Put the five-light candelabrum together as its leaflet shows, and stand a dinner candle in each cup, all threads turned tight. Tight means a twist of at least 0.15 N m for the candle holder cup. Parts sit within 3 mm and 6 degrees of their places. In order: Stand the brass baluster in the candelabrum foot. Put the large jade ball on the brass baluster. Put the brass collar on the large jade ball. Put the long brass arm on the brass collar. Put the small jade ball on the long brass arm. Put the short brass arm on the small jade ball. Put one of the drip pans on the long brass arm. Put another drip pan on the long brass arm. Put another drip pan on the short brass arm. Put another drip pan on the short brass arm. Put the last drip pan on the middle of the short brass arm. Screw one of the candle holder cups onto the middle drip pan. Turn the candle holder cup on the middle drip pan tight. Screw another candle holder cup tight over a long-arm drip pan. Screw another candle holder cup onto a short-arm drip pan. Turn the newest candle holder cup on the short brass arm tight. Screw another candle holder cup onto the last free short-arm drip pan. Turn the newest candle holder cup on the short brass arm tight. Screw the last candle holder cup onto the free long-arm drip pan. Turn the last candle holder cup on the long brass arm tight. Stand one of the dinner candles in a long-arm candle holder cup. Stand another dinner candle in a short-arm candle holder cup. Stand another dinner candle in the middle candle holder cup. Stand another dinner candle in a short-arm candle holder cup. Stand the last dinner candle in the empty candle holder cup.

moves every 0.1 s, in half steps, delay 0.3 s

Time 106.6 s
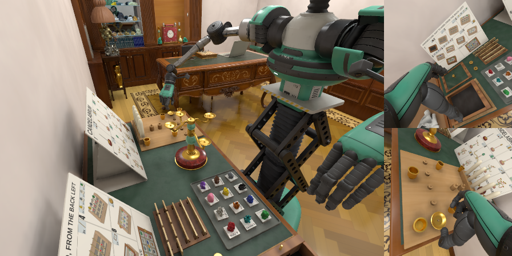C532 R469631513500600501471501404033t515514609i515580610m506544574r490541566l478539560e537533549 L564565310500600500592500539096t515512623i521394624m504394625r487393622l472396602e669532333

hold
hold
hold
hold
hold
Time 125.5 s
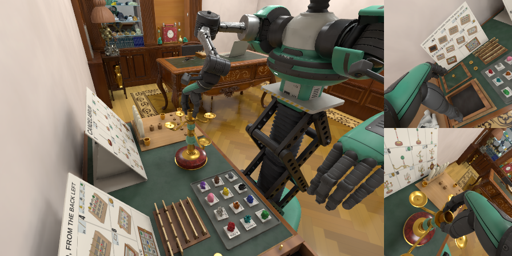C532 R499585413500600499450501587022t515528624i524565625m506566626r490543557l478542552e517518473 L564565310500600500592500539096t515512623i521394624m504394625r487393622l472396602e669532333

Rt502505499i500497499m500497499
R501500499500496500500t500502500i500499500m500499500
R500498497500490500500t499500500i500501500m500501500
R499498499499470499500t500499500m500501500
R499498499499446499500t500498500i500501500m500502500e494474528
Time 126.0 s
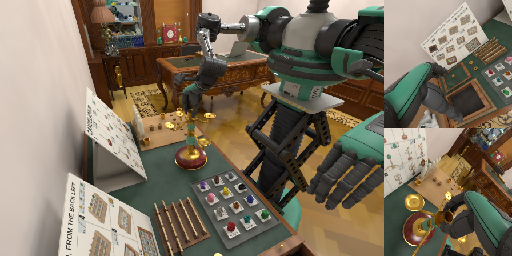C532 R499585413500600499453501588023t515528624i524565625m506566625r490543556l478542551e517518473 L564565310500600500592500539096t515512623i521394624m504394625r487393622l472396602e669532333

R500498500500420500500t500497500i500502500m500502500
R501498501500400500500
R503500503500390500500e490472582
R501498501500388500500i500501500r500499502l501498502
R501498501500388500500r500498506l501497503e498482596
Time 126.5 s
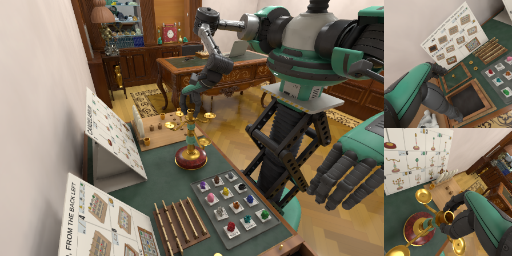C532 R499585413501600499414501551029t515525624i524568626m506569626r490543556l478542551e515513482 L564565310500600500592500539096t515512623i521394624m504394625r487393622l472396602e669532333

R500500503499388499500r500499504l500498505
R500500503499388499500e510494602
R500500503499388499500r500500502l500500503
R500498500497398500500e514494567
R499498501499412499500l501500502
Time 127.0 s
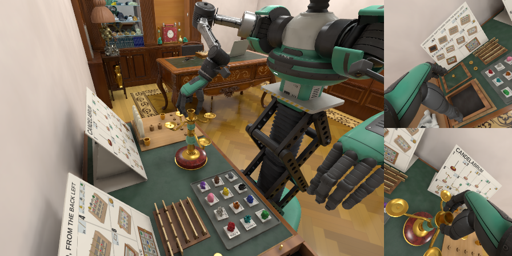C532 R499585413501600500410501456030t515524624i524569626m506569626r490541561l478539556e515509506 L564565310500600500592500539096t515512623i521394624m504394625r487393622l472396602e669532333

R496500501499420499500r500500502e508488520
R496500501499426499500l500500502
R496498499497428500500r500500502
R496498499500430500500l500500501e493558507 Le500500500
R496498499500422500500r500499501e490584501
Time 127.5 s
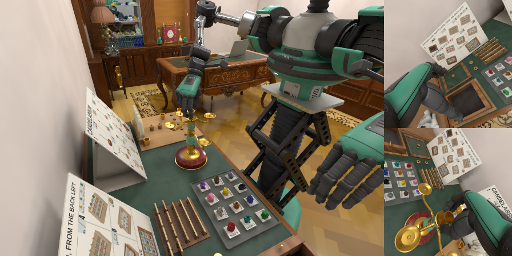C532 R499585414500600500468500405030t515524624i524569626m506569626r490541564l479539559e518507516 L564565310500600500592500539096t515512623i521394624m504394625r487393622l472396602e669532333

R496500501500410500500r500499501
R499502501500400500500
R500502500500392500500
R500500500499388499500
R499498499499386499500
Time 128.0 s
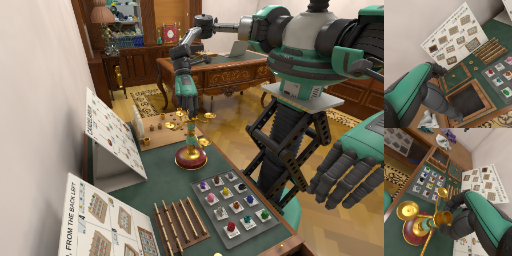C532 R498585414500600500538500408030t515524624i524569626m506569626r490540566l479539560e515523512 L564565310500600500592500539096t515512623i521394624m504394625r487393622l472396602e669532333

R499500499500386500500e501504383
R500500500501386501500e508488378
R500498500501406501500
R500498500501446501500
hold
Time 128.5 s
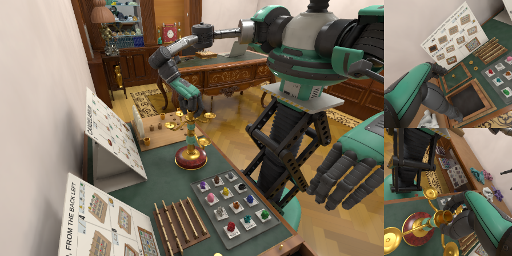C532 R498585414501600498598499481030t515524624i524569626m506569626r490540566l479539560e514528486 L564565310500600500592500539096t515512623i521394624m504394625r487393622l472396602e669532333

R497500503
hold
R499500501501506501500t500505500i500496500m500495500
R499500501501516501500t501504499i500497499m500497499
R500502503500542500500t500501500i500498500m500498500
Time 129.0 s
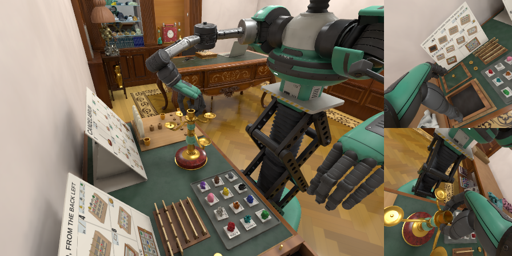C532 R498585414500600499600500504030t515524624i524569626m506569626r490540566l479539560e515527479 L564565310500600500592500539096t515512623i521394624m504394625r487393622l472396602e669532333

R499502504500578500500t500501500i500498499m500498499e487498579
R499500504500606500500t500506499i499496499m500496499r500500499l500500499
R499498504500618500500t501511498i499493499m500494498r500500497l501500497e498488622
R500498503499620501500t501511497i499493498m500493497
R501498501499620501500i499493498m500492497r500500497l501501497e514470606
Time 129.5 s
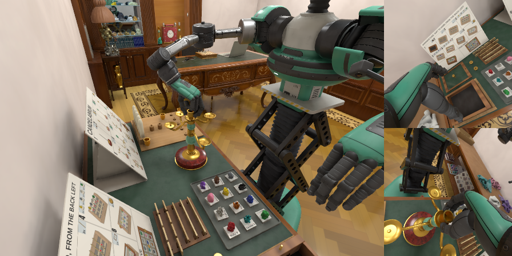C532 R498585414500600500590500457024t515528624i524567625m506567625r490540566l479539559e513527493 L564565310500600500592500539096t515512623i521394624m504394625r487393622l472396602e669532333

R500498500499612501500r500500497l501500497e517452584
R500498500499598501500m500493498l500500498
R500498500499584501500r500500497l500500498e512442530
R501498501499578501500l500500498
R501498501500574500500r499501497l500501498e507464510
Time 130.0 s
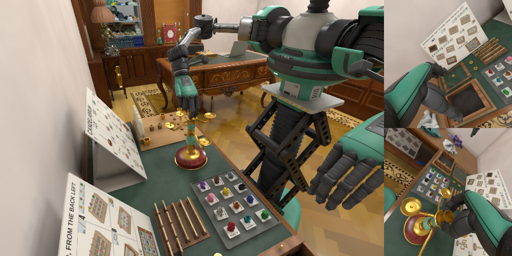C532 R498585414500600500515500401021t515529624i524566625m506566625r491540561l479539555e516518515 L564565310500600500592500539096t515512623i521394624m504394625r487393622l472396602e669532333

R501498501499572499500
R500498500500574500500
R500498500500586500500r500501499l500501499
R501498499500598500500
R500498497500608500500
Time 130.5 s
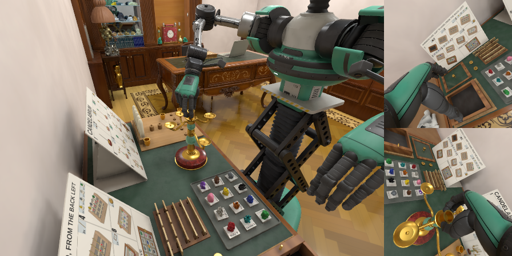C532 R499585414501600500452500412021t515529624i524566625m506566625r490541558l479540552e517511517 L564565310500600500592500539096t515512623i521394624m504394625r487393622l472396602e669532333

R500498497501614501500r500501499l500501499e485502409
R499498499501618501500
R499498499501620501500e496506387
R499498499501620501500
R500498497503620500500e509522397
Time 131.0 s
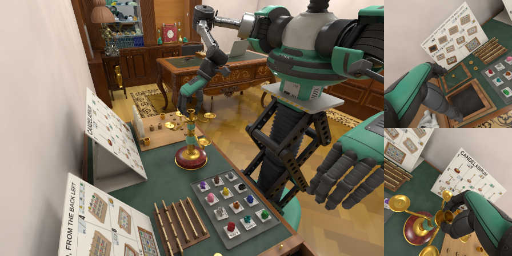C532 R499585414501600499401501486022t515529624i524565625m506566625r490542556l478542551e514512500 L564565310500600500592500539096t515512623i521394624m504394625r487393622l472396602e669532333

R501500499501620499500t503512497m500495498r500501500e517506400
R499498499501618499500e521500410
R500496497501586499500
R501498499501542499500
hold
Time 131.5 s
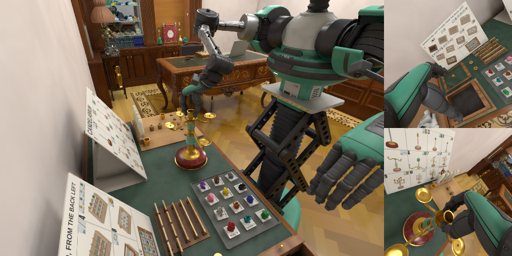C532 R499586413500600499438501579022t515528624i524564625m506565625r490543556l478542551e517515475 L564565310500600500592500539096t515512623i521394624m504394625r487393622l472396602e669532333

hold
hold
R500498500500500500500
R500498500500496500500t501507498i499496499m500496498
R500496500500486500500t500502500i500499500m500499500
R499496499499466501500t500499500i500501500m500501500
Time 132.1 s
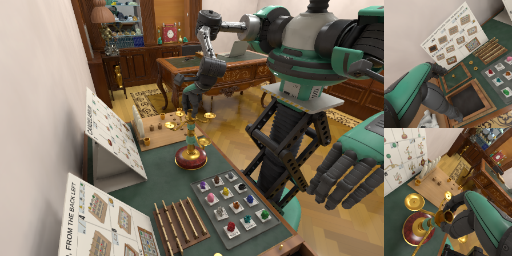C532 R499586413501600499453501589022t515529624i524565625m506566625r490543556l478542551e517516472 L564565310500600500592500539096t515512623i521394624m504394625r487393622l472396602e669532333

R499498499497430500500t500499500i500501500m500501500e492470538
R500498500499400499500t500499500i500501500m500501500
R503498503500384500500
R503502503500382500500e491472592
R500500503500382500500
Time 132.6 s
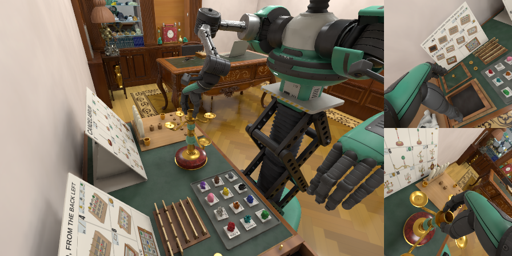C532 R499585413501600499426501567025t515527624i524567625m506568626r490543556l478542551e516511479 L564565310500600500592500539096t515512623i521394624m504394625r487393622l472396602e669531333

R500500503500382500500
R500496503499382499500e508492606
R500498503499386499500
R499498501497396500500e513500571
R500500500499408499500e512488544
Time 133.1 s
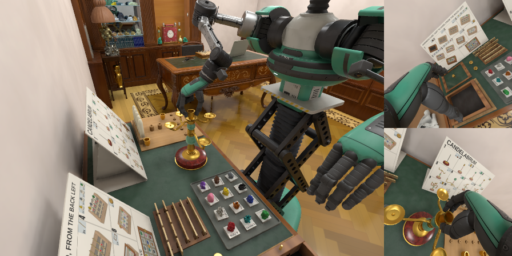C532 R499585413501600500405501470026t515526624i524567625m506568626r490543556l478542551e515507504 L564565310500600500592500539096t515512623i521394624m504394625r487393622l472396602e669532333

R499500501499418499500
R497500500499426499500
R494498500497432500500e498526516
R494498500499432501500e490562515
R496498501500426500500
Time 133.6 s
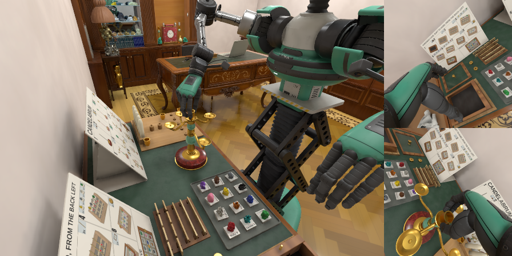C532 R499585414500600500459500409026t515526624i524567625m506569626r490543556l478542551e518506515 L564565310500600500592500539096t515512623i521394624m504394625r487393622l472396602e669532333

R497502503501416499500
R497498500500408500500
R500500500500396500500
R500500500499386499500
R500500500499380499500e489524391
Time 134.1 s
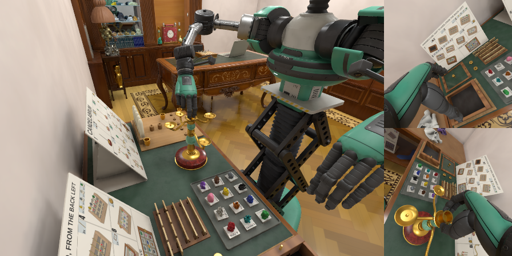C532 R498585414500600500522500403027t515526624i524568625m506568626r490543556l478542551e515520513 L564565310500600500592500539096t515512623i521394624m504394625r487393622l472396602e669532333

R499502499500380500500
R499500499501380501500
R500502500501394501500e513500390
R500498500501436501500i500499499
R499498501
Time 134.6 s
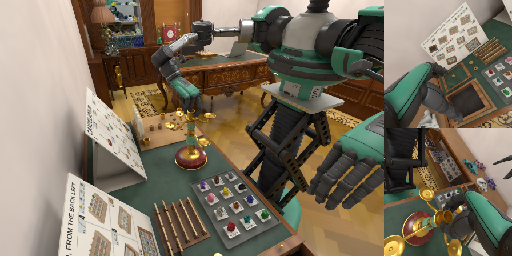C532 R498585414500600498594499466027t515527624i524568625m506568626r490543556l478542551e514527487 L564565310500600500592500539096t515512623i521394624m504394625r487393622l472396602e669532333

hold
R497500503501500501500
hold
hold
R500500500500512500500t500502500i500499501m500499499r500497510l501497509
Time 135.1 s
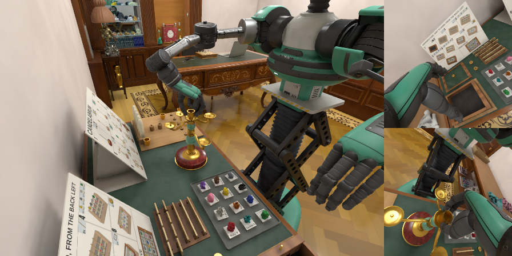C532 R498585414500600499600500504026t515527624i524567625m506568626r490543556l478542551e515526479 L564565310500600500592500539096t515512623i521394624m504394625r487393622l472396602e669532333

R500502503500530500500t500503500i499501501m500497499l501497508
R499502504500564500500t501507499i499498500m500495499r500499505l501499505e488500562
R499500504500596500500t501510498i499497499m500494499r500500497l500501498
R500498503500614500500t501510497i499496498m500494498r500500497l501500497e494492617
R501498504500620500500i499495498r500500497l501500498
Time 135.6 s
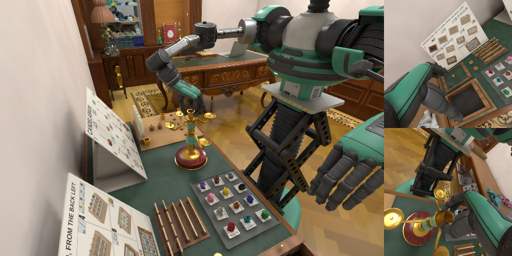C532 R498585414500600499600500490024t515528624i524568625m506567625r490540565l479539558e514527485 L564565310500600500592500539096t515512623i521394624m504394625r487393622l472396602e669532333

R501498501500620500500r500500497l500501498e511474609
R501498501499618501500m500494498l500500498
R501498501499602501500r500500497l500500498e516442563
R501498501497586500500l500501498
R501498501500576500500
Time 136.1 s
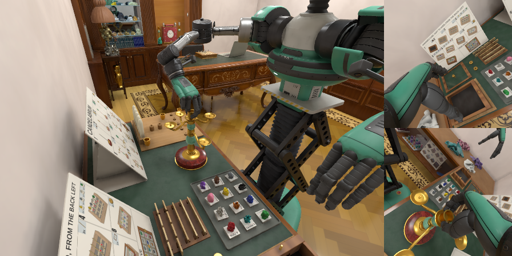C532 R498585414500600501546501411022t515530624i523568625m506567625r490540560l479540554e515522512 L564565310500600500592500539096t515512623i521394624m504394625r487393622l472396602e669532333

R503498500500574500500r499501499l500501498e510440502
R503498500500570500500e509436486
R503498500500568500500
R501500499500572500500r500501499l500501499
R500498500500586500500
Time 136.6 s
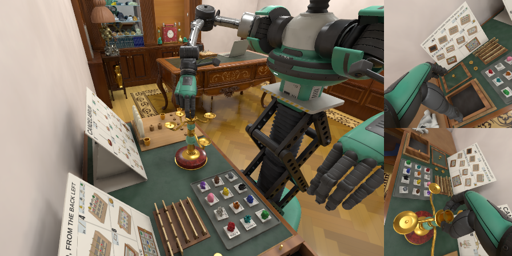C532 R499585414500600500476500403022t515530624i523568625m506567625r490541557l478541552e518507516 L564565310500600500592500539096t515512623i521394624m504394625r487393622l472396602e669532333

R501498499499596501500e490502452
R500498497501608501500i500496500r500502499
R500498497501614501500e489500405
R497498497501620501500
R497498497501620501500t501511498i499495499m500493498e499512392
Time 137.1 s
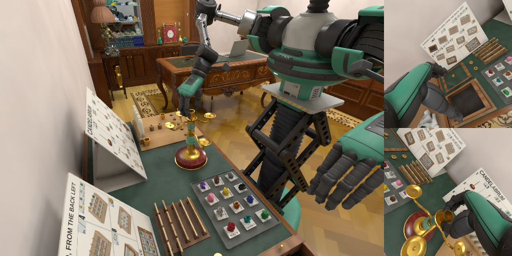C532 R499585414501600499418500443022t515530624i523568625m506567625r490542556l478542551e516505506 L564565310500600500592500539096t515512623i521394624m504394625r487393622l472396602e669532333

R499498499503620500500e505520395
R499498499503620500500
R499498499501620499500e511536414
R499498499500616500500t502511497i500498499m500495498
R499498499501578499500t503509497i500499499m500496498
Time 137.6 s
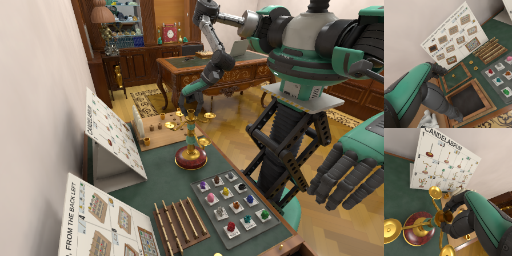C532 R499585414500600499409501541022t514528624i524566625m506565625r490543556l478542550e516509481 L564565310500600500592500539096t515512623i521394624m504394625r487393622l472396602e669532333

R500500500501534499500t503508498
Rt503509498m499494498
R500498500t504512497i499497500
Rt503510498m500495498
R499498499500490497500t501504499i500499500m501498499
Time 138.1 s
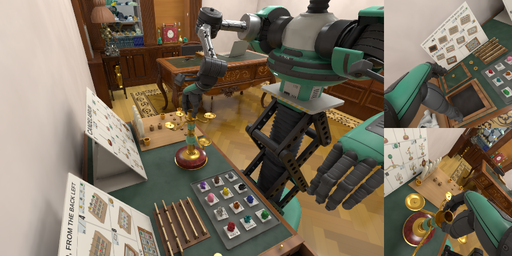C532 R499586413500600499453500588023t514529624i524566624m506566625r490543556l478542550e518514471 L564565310500600500592500539096t515512623i521394624m504394625r487393622l472396602e669532333

R497498500499476499500t499499500i500500499m501501500e498482513
R499498501499440499500t499498500i500501500m500501500
R500498500499406499500i500502500m500501500
R504502501500386497500i500501500e489468572
R503500503500382500500i500498500
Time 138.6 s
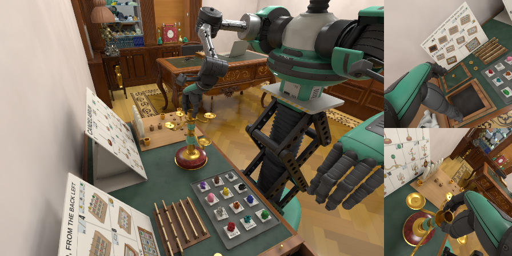C532 R499585413500600499443501582025t514527624i524566624m506567626r490543556l478542550e517511474 L564565310500600500592500539096t515512623i521394624m504394625r487393622l472396602e669532333

R503500503500382500500e494476597
R501498501499382499500
R501498501499382499500e505490606
R500500503499382499500
R500500503499392499500
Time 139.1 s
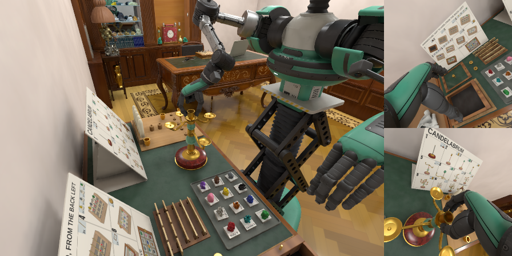C532 R499585413500600500400500497026t514526624i524566625m506568626r490543556l478542550e515505496 L564565310500600500592500539096t515512623i521394624m504394625r487393622l472396602e669532333

R500498503499406499500e513488551
R499498501499416499500
R497498500499424499500i500499499
R496500499499432499500e497526517
R496498499497436500500e491560520
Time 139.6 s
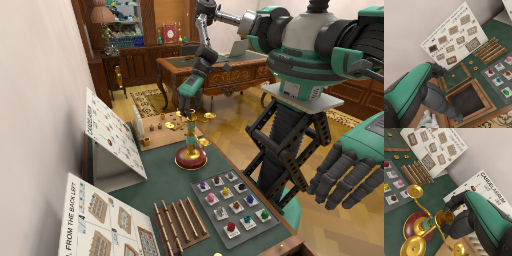C532 R499585414500600500443500418026t514526624i524567625m506568626r490543556l478542550e518503513 L564565310500600500592500539096t515512623i521394624m504394625r487393622l472396602e669532333

R496498501499430501500e490590518
R496500501500420500500e489600503
R496500501500412500500e489592480
R499502501500402500500
R499502501500390500500
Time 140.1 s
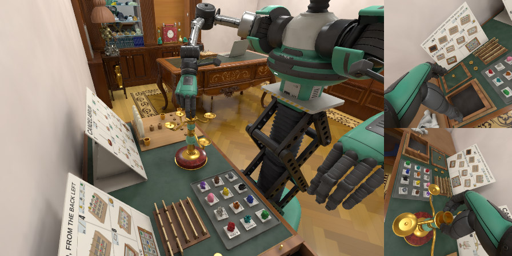C532 R498585414499600500501500400026t514526624i524566624m506568626r490543556l478542550e516518516 L564565310500600500592500539096t515512623i521394624m504394625r487393622l472396602e669532333

R499500499500382500500i500498500
R499500499500380500500e492510380
R500500500500380500500i500497500e502494378
R499500501501384501500
R499498501501418501500e510488412
